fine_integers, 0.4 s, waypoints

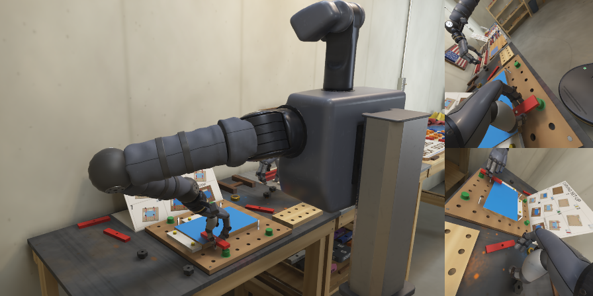R 523 -219 97, 0 0 -100, 24 97 0, 38, tips 15 20 124, 24 73 125, 6 73 125, -10 40 66, -21 39 59. L 327 170 41, 4 -3 -100, -12 99 -3, 19, tips 15 -30 124, 23 -64 125, 6 -64 125, -10 -43 56, -22 -41 51. Base. Camera -557 763 628, 79 -55 -26, -57 -82 0
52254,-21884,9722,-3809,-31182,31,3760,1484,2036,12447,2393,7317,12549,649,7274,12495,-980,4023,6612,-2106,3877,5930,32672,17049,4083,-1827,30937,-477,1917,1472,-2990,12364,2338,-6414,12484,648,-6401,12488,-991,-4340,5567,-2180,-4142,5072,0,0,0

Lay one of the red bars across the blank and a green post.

52245,-21883,9730,-3809,-31182,30,3737,1497,2025,12450,2391,7323,12547,647,7281,12492,-987,4027,6594,-2076,3882,5932,32630,17075,3203,-1826,30936,-480,412,1540,-4396,11963,2246,-5701,12286,575,-5691,12227,-1003,-4367,5546,-2110,-4061,5140,-1,-1,0
